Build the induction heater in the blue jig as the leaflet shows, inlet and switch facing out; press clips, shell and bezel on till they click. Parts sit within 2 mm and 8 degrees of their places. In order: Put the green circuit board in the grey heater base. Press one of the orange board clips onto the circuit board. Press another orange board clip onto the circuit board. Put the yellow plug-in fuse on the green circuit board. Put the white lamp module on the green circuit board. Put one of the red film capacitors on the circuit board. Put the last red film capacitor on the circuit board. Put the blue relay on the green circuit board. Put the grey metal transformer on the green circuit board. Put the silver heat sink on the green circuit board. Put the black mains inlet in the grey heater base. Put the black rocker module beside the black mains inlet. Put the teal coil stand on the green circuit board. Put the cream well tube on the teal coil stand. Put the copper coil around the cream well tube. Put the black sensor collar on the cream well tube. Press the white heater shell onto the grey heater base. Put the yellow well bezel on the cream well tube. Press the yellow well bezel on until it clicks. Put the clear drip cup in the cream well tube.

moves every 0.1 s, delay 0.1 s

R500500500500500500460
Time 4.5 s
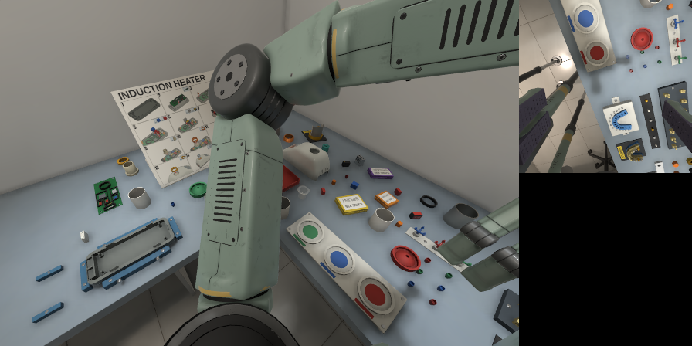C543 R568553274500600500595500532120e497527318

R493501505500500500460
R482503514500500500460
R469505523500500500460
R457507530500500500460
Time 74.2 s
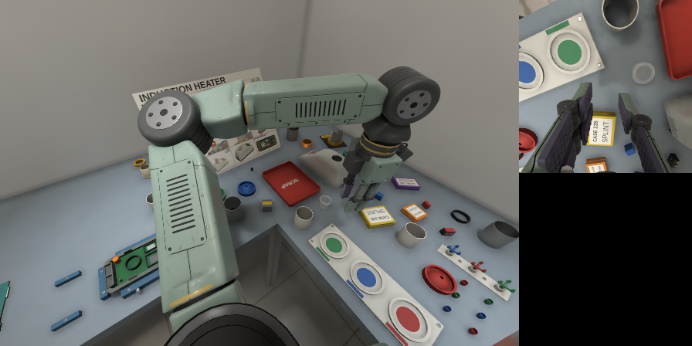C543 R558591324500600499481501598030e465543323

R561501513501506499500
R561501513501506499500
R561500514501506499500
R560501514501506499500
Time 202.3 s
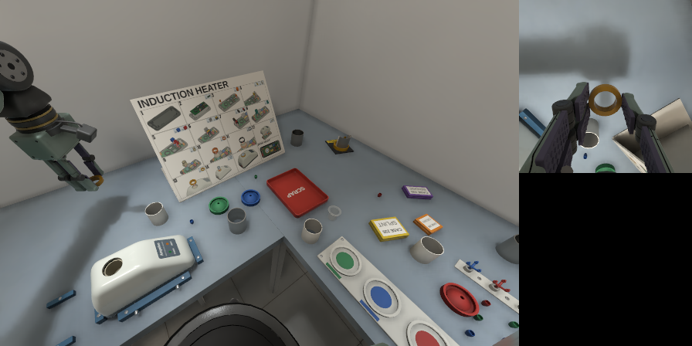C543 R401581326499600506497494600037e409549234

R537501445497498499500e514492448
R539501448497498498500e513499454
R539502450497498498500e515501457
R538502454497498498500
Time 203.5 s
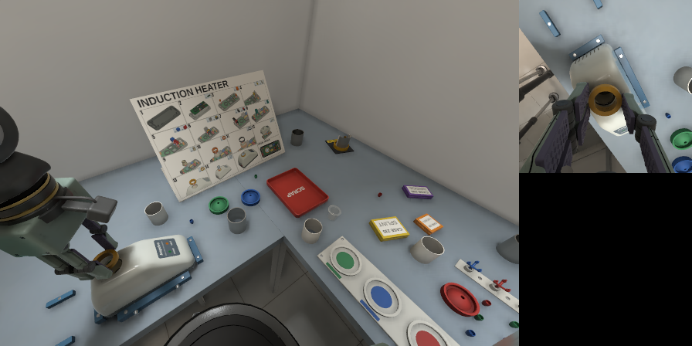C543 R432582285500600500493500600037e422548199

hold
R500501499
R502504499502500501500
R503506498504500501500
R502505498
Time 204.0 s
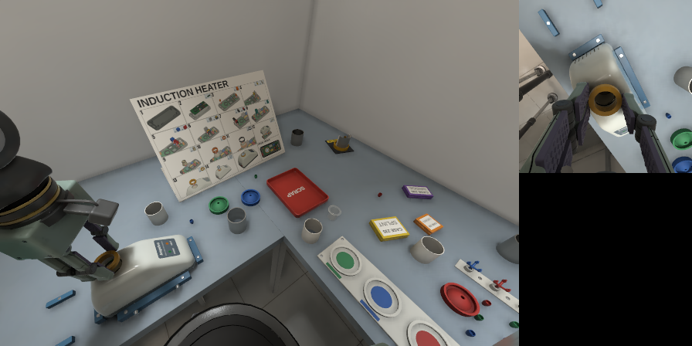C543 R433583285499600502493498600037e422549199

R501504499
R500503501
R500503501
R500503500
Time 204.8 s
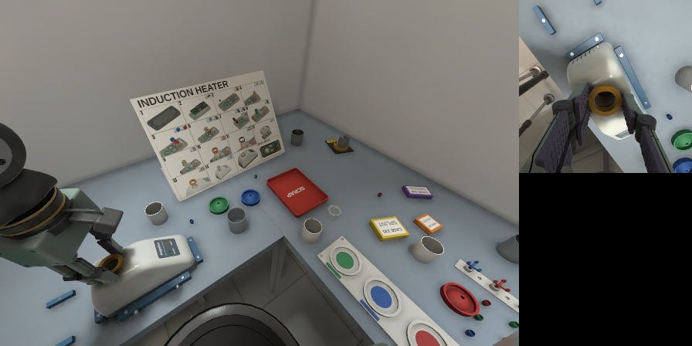C543 R433585284499600504493496600037e423551196

R500501500500500500510
R500501500500500500507
hold
hold
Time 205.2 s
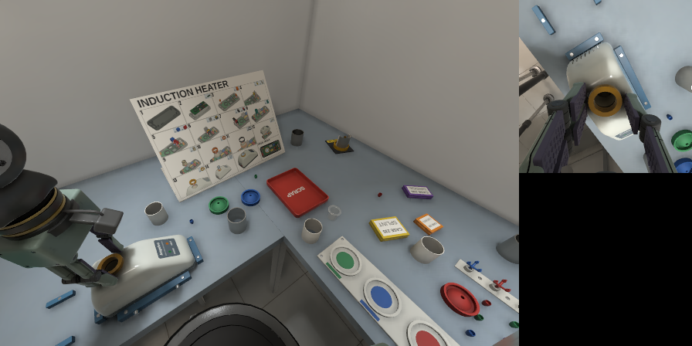C543 R433586284499600504493496600044e423551196

hold
hold
R500496500
R500492500
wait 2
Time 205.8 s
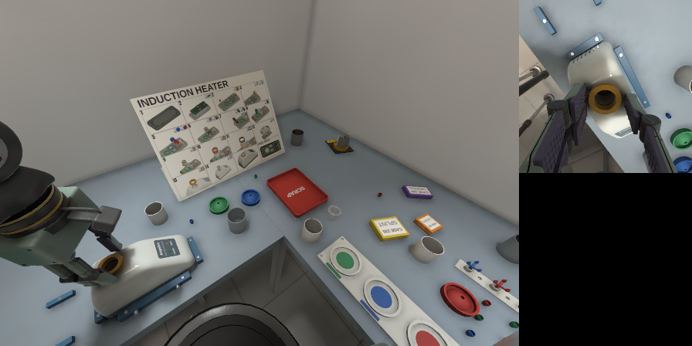C543 R433584284499600504493496600044e423551196

R500500500
hold
R500500500500500500476
hold
R500500501
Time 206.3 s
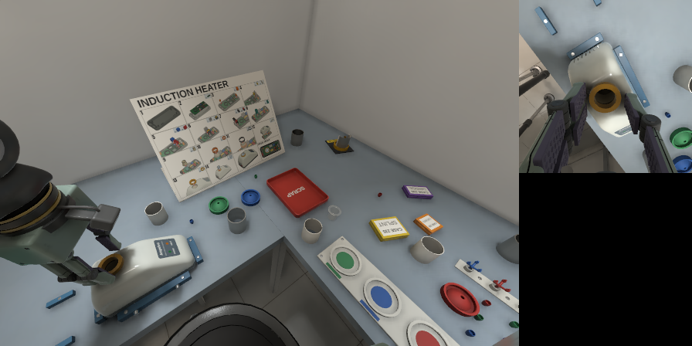C543 R433584284499600504493496600043e423550197

hold
hold
hold
hold
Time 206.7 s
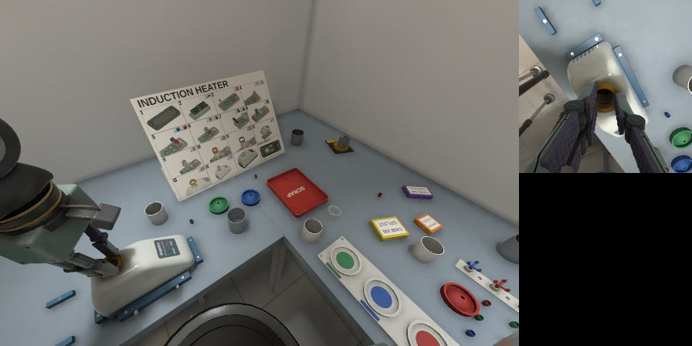C543 R433584285499600504493496600020e423550197

hold
R500501500
R500504500
R500505500
R500504500
hold
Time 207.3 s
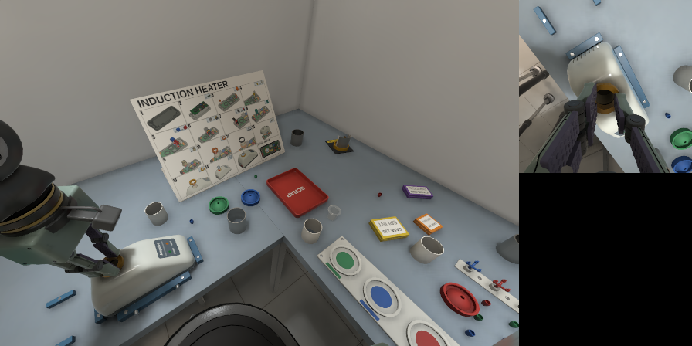C543 R433584285499600504493496600020e422551197

hold
R500506500
R500507500
R500509500
R500511500
R500512500
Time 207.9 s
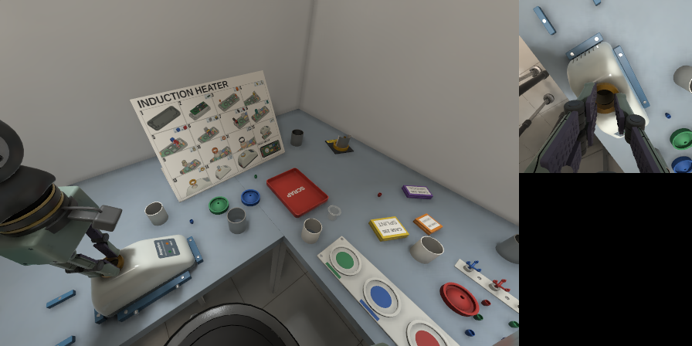C543 R433585285499600504493496600020e422551197

R500513501
R500513501
R500514501
hold
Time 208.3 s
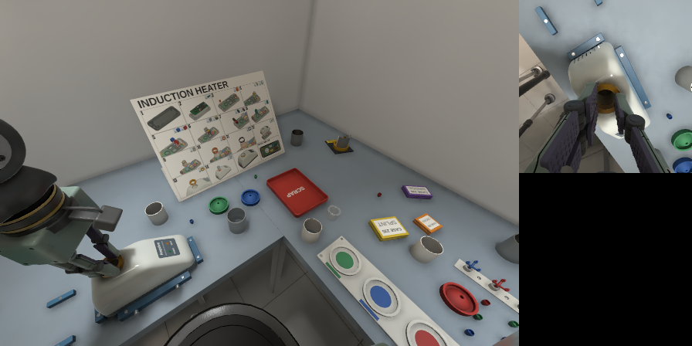C543 R433585285499600503492497600020e422551197

hold
hold
R500509502
R500504502
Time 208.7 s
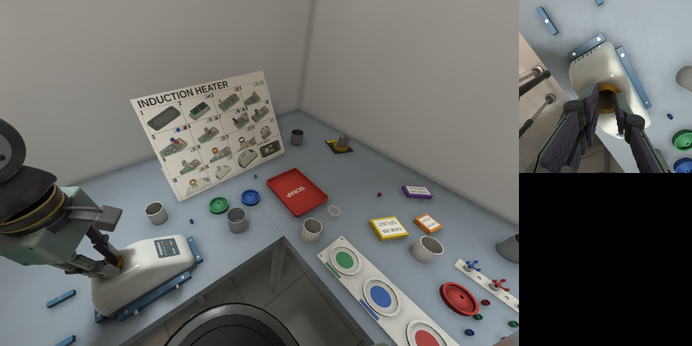C543 R433585284499600503492497600020e422551198

R500503502
hold
hold
R500498500
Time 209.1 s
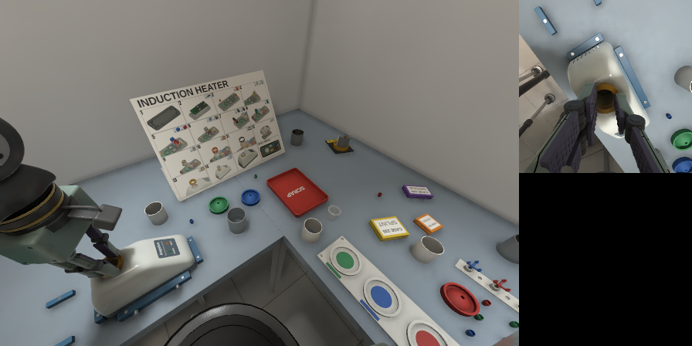C543 R433584285499600503493497600020e422551197

R503492502
R519488511
R537487522e497472525
R550492529499501500500e489475541
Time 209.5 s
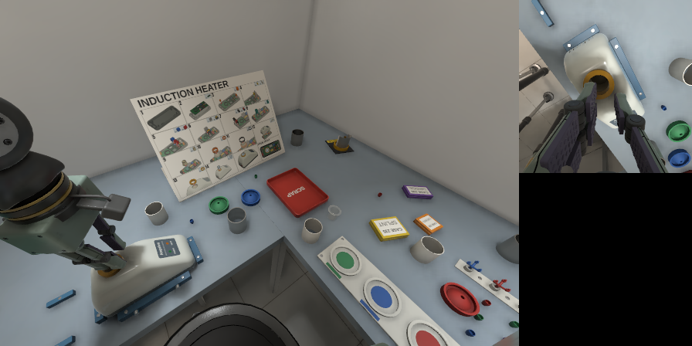C543 R438581288499600504493496600020e422548199

R557496530e480486556
R560499528e479493565
R560500526e481499574
R562501525500501499500e491492576
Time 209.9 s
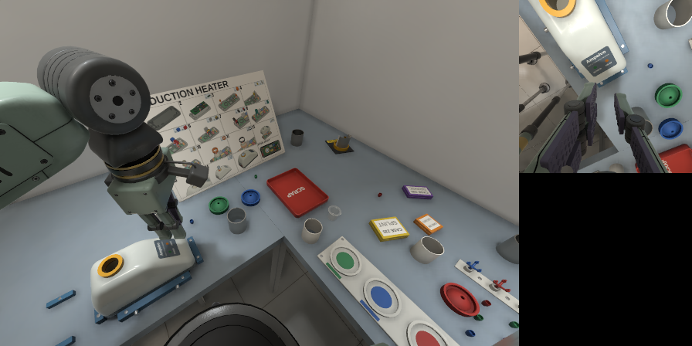C543 R463579300499600503493497600020e416540222

R563501524e504484576
R563500521500501499500e508492581
R564500520500501499500e514502590
R563500520500501499500e524505589
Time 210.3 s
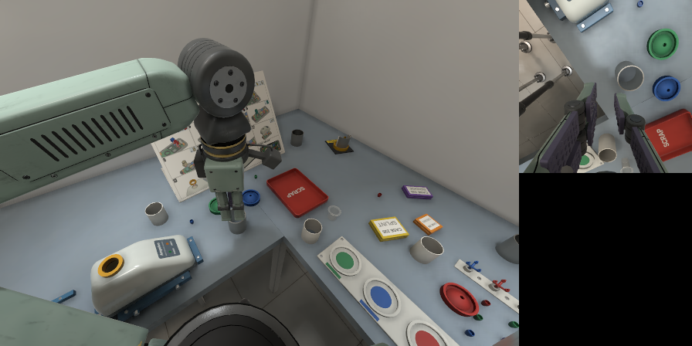C543 R490579310499600502495498600020e415535256

R564500520500501499500e534506586
R564502519e541504575
R565505520500501499500e548502567
R564509520500501499500e552509562
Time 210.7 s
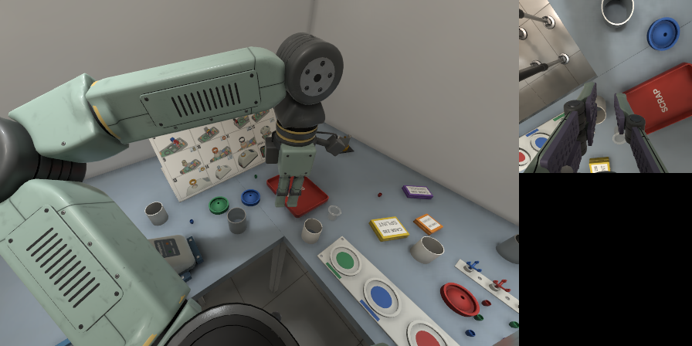C543 R517579318499600501496499600020e429536292

R561515519e551511552
R553523517500501499500e545509538
R542528514e535515531
R526529509e521525525
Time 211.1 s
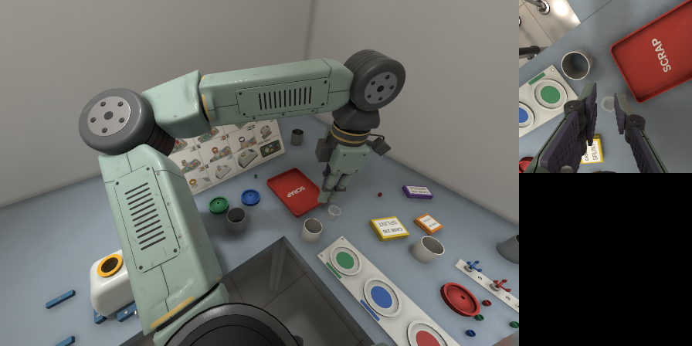C543 R541587325499600500497500600020e451539314

R513526506e510523516
R505518503500500499500
R502509501
R500504500
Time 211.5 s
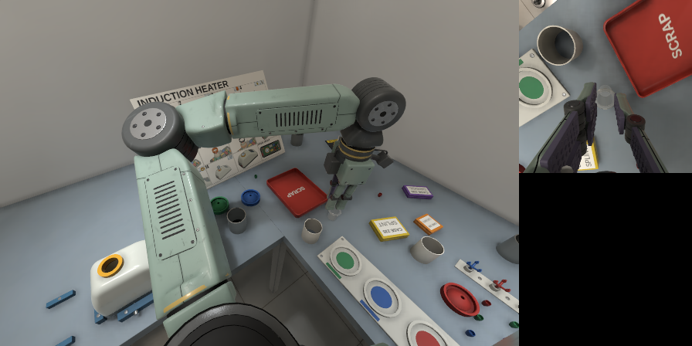C543 R547596327500600500497500600020e458547321

hold
hold
hold
R502503500500500500525
R504505500
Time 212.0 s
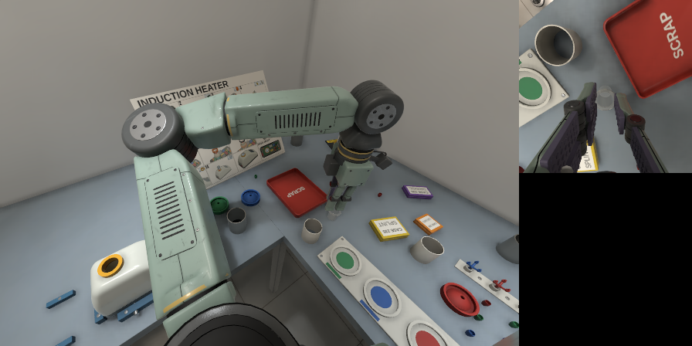C543 R547597327500600500497500600020e458548321

R505506500
R505506501
R504505501
R504505500
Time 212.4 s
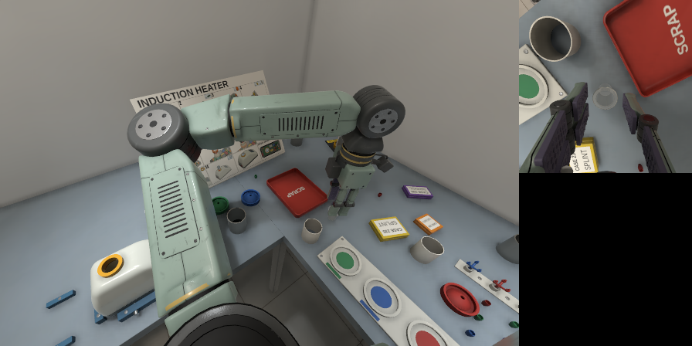C543 R549599327500600500497500600045e459548322

R504505500
R503505500
R502504500
R501503500
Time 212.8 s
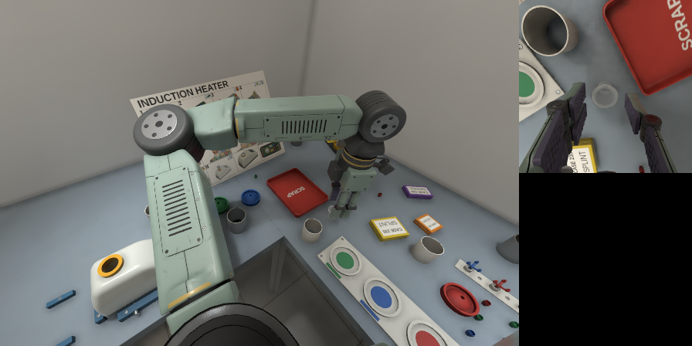C543 R550601327500600500497500600045e461549323

R500503500
R500504500
R500505500
R500505500
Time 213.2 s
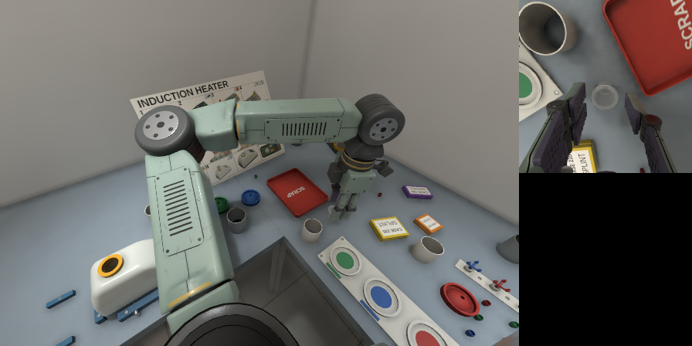C543 R551603327500600500497500600045e461550324

hold
hold
hold
R500500500500500500486
hold
